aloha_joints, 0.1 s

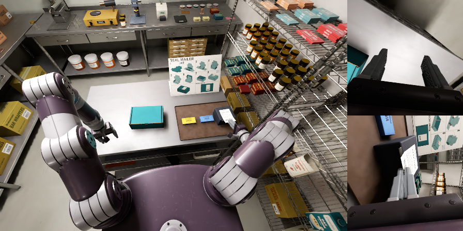R joints 58 71 31 77 -63 -67 92, 443 -462 90, 92 7 -39, 39 1 92, 2. L joints 20 53 2 112 0 14 -2, 409 315 142, 0 0 -100, -31 95 0, 70. Torso joints 917. Base. Head -8 56. Camera 10 -9 901, 55 -8 -83, -14 -99 0
[0.345, 0.918, 0.032, 1.958, 0.001, 0.237, -0.026, 0.74, 1.019, 1.237, 0.535, 1.347, -1.105, -1.162, 1.609, 0.02, 0.917, 0.000, 0.000, 0.000, -0.141, 0.978]

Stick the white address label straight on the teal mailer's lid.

[0.343, 0.917, 0.031, 1.957, -0.001, 0.239, -0.023, 0.74, 1.011, 1.228, 0.537, 1.355, -1.089, -1.145, 1.611, 0.00, 0.917, 0.000, 0.000, 0.000, -0.140, 0.978]
